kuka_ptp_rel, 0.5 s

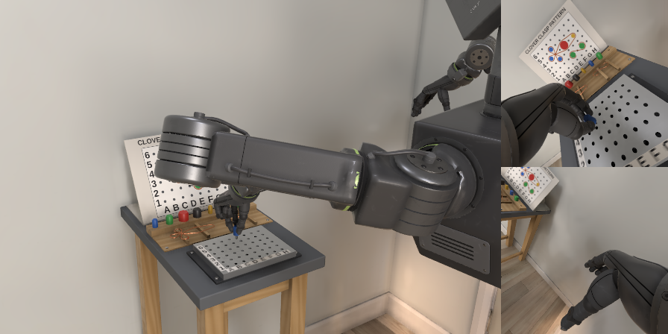R joints -60 78 87 125 85 -81 24, 387 -416 1033, 0 0 -100, 100 0 0, 81, tips 13 -10 103, 18 89 104, 3 90 105, -11 90 102, -24 88 86. L joints 106 47 -124 118 48 -51 81, 514 151 854, 1 -1 -100, -98 18 -1, 7, tips 13 -29 104, 20 -49 105, 5 -48 105, -9 -36 47, -18 -35 43. Torso joints 643. Base. Camera -249 802 1378, 69 -63 -35, -67 -74 1

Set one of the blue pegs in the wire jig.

R: PTP_REL {A1 -0.08, A2 -0.09, A3 -0.12, A4 0.12, A5 -0.12, A6 0.17, A7 0.04}
L: PTP_REL {A1 -4.13, A2 1.85, A3 1.94, A4 0.41, A5 -3.29, A6 -0.64, A7 -0.19}
L: GRIP(0.0)
SET_torso({t1 1.2})
